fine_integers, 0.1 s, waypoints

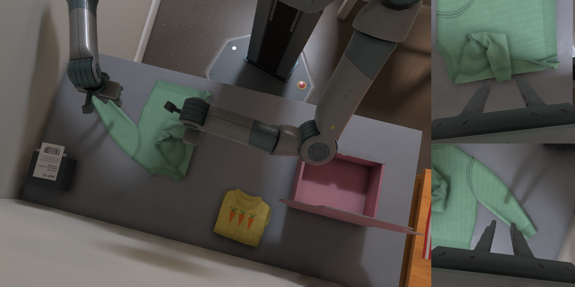R 555 -342 67, 0 1 -100, 27 -96 -1, 37. L 500 -35 52, 0 0 -100, -98 -22 0, 68. Base. Camera 692 144 1245, -16 -9 -98, -51 86 0
55510,-34186,6724,-31069,-4244,29,3717,50037,-3535,5199,24533,-19624,66,6829,0,0,0

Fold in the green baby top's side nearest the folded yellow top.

59639,-35013,5496,-30969,-4206,29,4179,50009,-3433,3627,25000,-19020,59,6829,8,16,-2
